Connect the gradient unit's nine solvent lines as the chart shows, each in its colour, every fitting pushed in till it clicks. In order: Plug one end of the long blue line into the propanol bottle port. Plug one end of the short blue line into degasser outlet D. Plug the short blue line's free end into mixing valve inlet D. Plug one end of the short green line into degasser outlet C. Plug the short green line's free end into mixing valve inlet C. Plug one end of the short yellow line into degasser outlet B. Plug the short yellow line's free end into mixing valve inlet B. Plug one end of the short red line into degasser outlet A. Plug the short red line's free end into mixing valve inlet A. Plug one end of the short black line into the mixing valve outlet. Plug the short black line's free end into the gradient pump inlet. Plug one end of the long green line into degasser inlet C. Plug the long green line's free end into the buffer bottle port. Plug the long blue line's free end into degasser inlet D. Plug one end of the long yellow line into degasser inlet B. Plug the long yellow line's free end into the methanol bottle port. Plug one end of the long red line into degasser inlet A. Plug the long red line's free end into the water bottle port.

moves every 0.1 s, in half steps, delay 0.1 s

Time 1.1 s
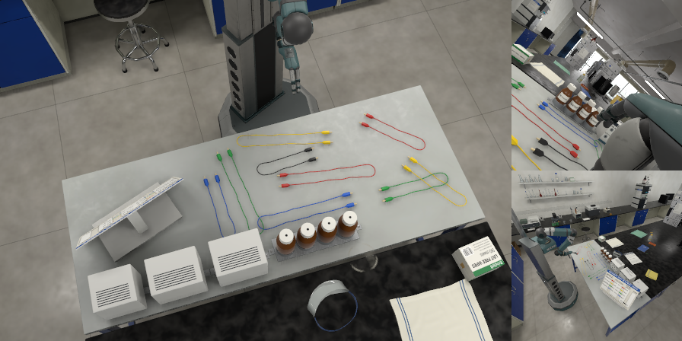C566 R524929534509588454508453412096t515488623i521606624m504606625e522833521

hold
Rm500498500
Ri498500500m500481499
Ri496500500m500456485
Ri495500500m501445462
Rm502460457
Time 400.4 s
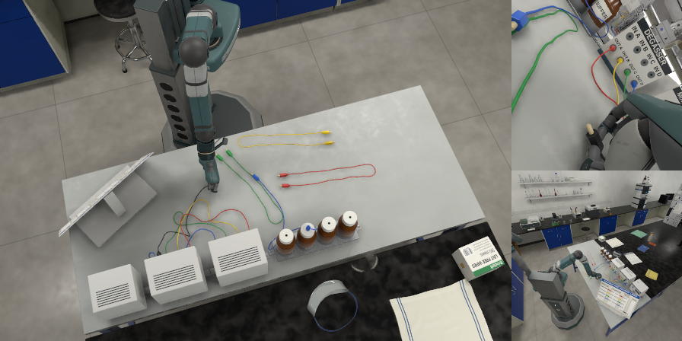C566 R441985453480597484529490405003t518534606i518558607m506545562e439853515

Rt501512494i502489494
R500502500t502514492i503487492
Rt501510495i502491495
R500500500t500503499i500497499
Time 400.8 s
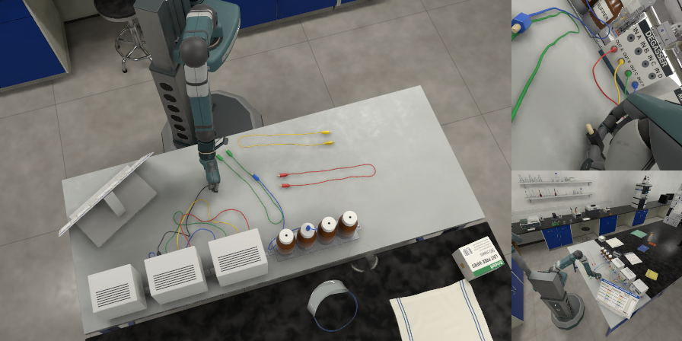C566 R441985453480597483529490405002t518535606i518558607m506545562e440853515

Rt500499500i500501500
Rt500496501i500503500
R500500500t500495501i500504500
hold
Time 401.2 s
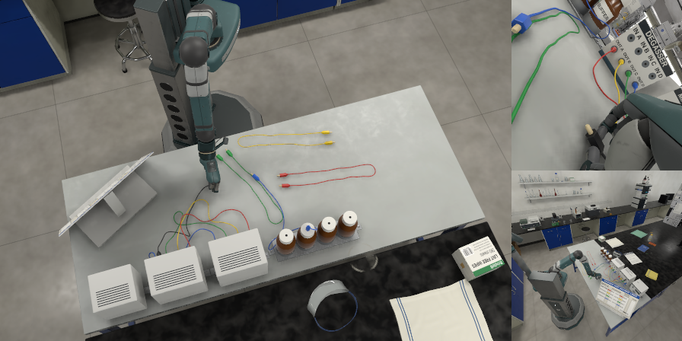C566 R442985453480597483529490405007t518531606i518562607m506545562e440853516

Rt500497501
Rt500498500
Rt499497499i499503500m500500501
R499498501t499496499m500499505
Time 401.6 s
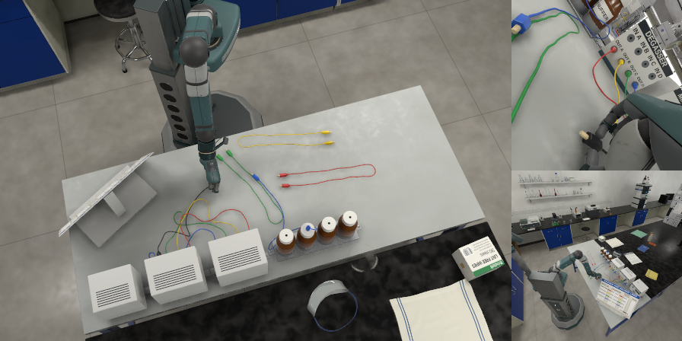C566 R442985453480597484529490405012t518528606i518564608m506545562e440853516

R500496500t499496500i499503500m500499506
R500490500t500499501m500500506
R500482500t500501501m500500506
R500470500m500500505
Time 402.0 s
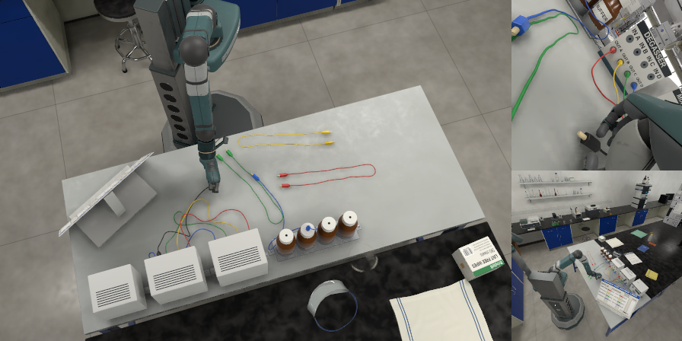C566 R442983453480597483529490405015t517526607i517567608m506544570e440851517

R500462500m500499504
R499470499
hold
R500498500
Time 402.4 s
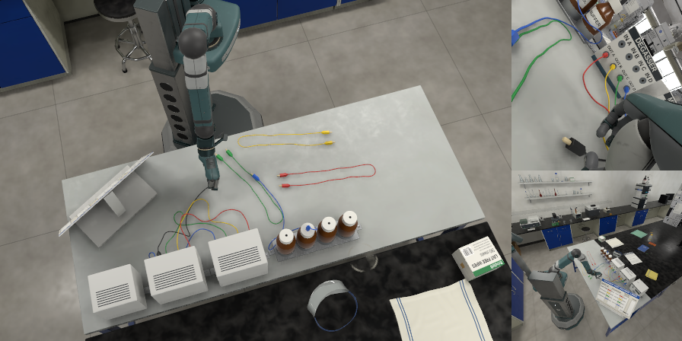C566 R441978453480597483529490405014t517526607i517567608m507543574e439847520

hold
hold
R501486501504506496500
R503466503510512490500
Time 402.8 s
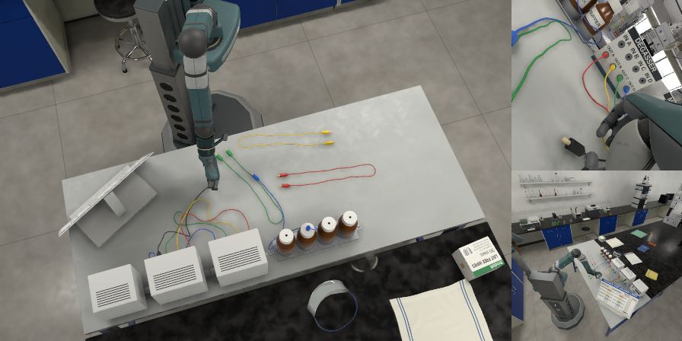C566 R442977453481597485528490404014t517526607i517567608m507543574e439846520

R513454513520520480500
R525458526529530472500
R539466534534538469500
R546476542539540471500
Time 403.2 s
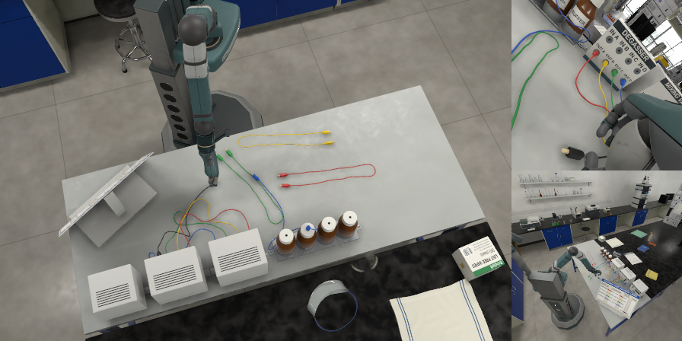C566 R446969457494600501511502401014t517526607i517567608m507543574e440840526

R550484546541544474500
R553490549541546476500
R556494549543546481500
R559496552543548486500
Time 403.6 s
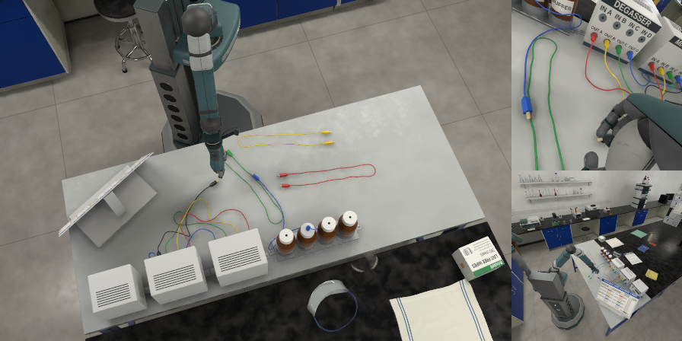C566 R458966470520593531479535408014t517526607i517567608m507543574e445835531

R559500552543548492500
R560502556542550498500
R562504557544550505500
R562504557544550510500
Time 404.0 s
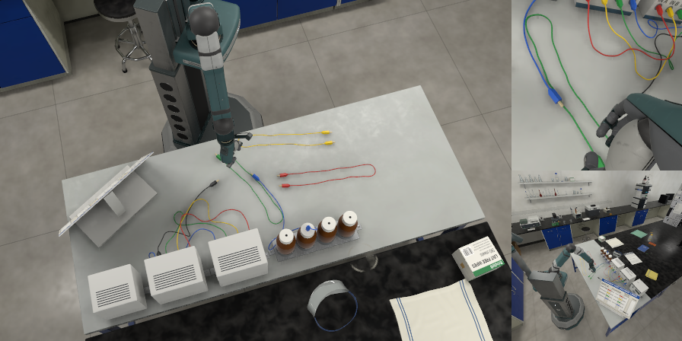C566 R470965480535582545455557431014t517526607i517567608m507543574e449836531

R564504557541548516500
R566506559538546524500
R566506562536544532500
R564508560534540537500
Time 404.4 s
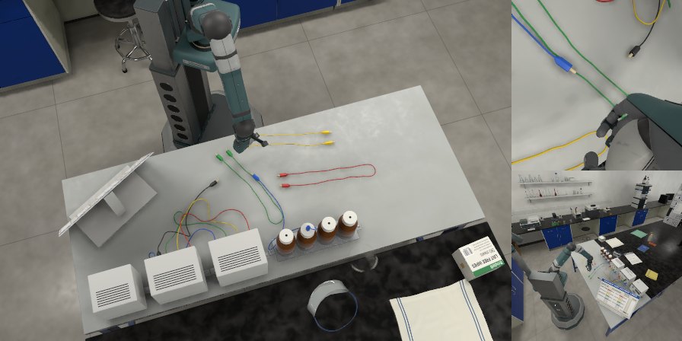C566 R484966493542573554429563470014t517526607i517567608m507543574e459839530

R564508560529538544500
R564508560523534550500
R566506559518530553500
R563508556515524555500
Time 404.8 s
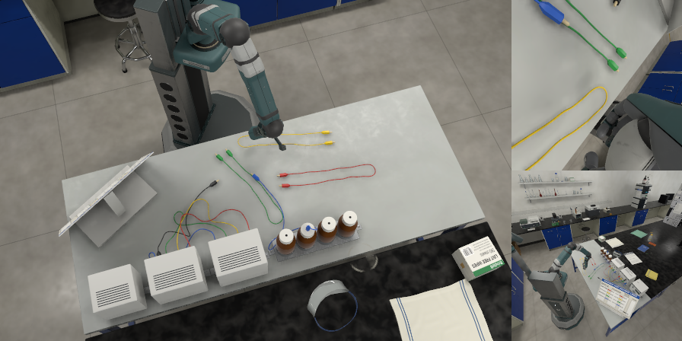C566 R499967508530576557406534505014t517526607i517567608m507543574e477850529

R557508550509518552500
R549508542504514547500
R529504527501508533500
R511502511
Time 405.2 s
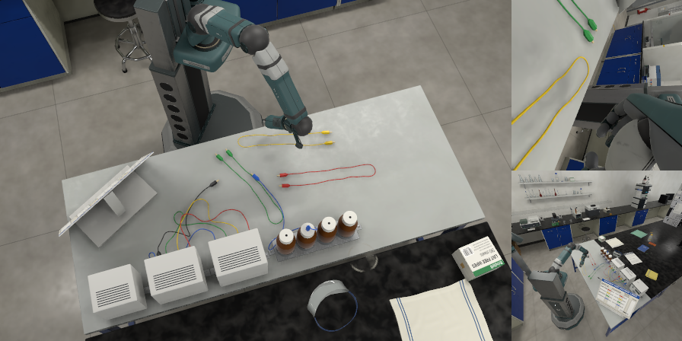C566 R509969517510581558401501516014t517526607i517567608m507543574e490861531

hold
hold
hold
hold
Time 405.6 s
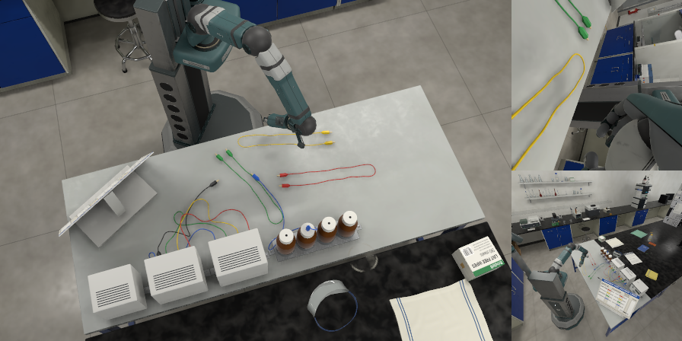C566 R509969517509581558401500516014t517526607i517567608m507543574e490861531

B501500499
B502500493
B505500483
B508500472
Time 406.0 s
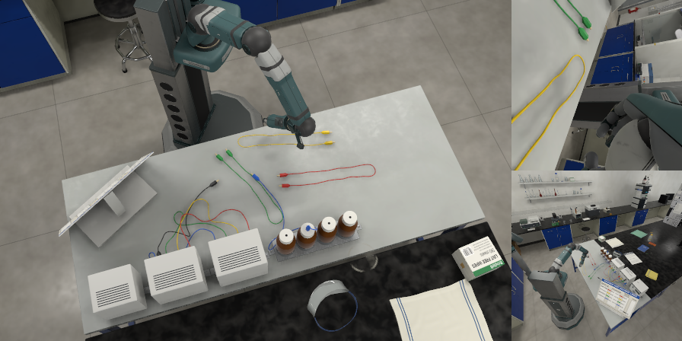C566 R508969515511581558402500518014t517526607i517567608m507543574e489861529

R500500497 B511500464
B513500456
R498500499 B515499447
B517499438
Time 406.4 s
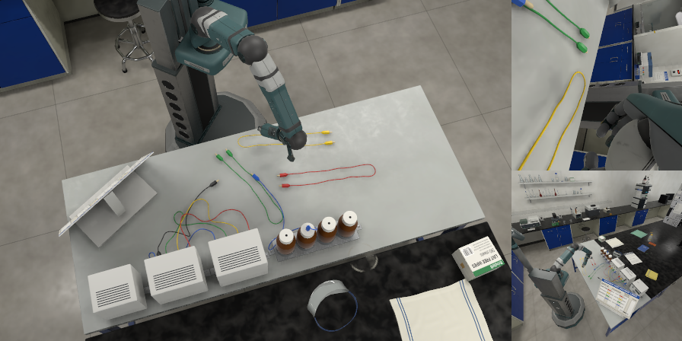C566 R503969504517581556404500529014t517526607i517567608m507543574e487861522

B519499432
R498500499 B521499428
R498500499 B522499424
B522499422
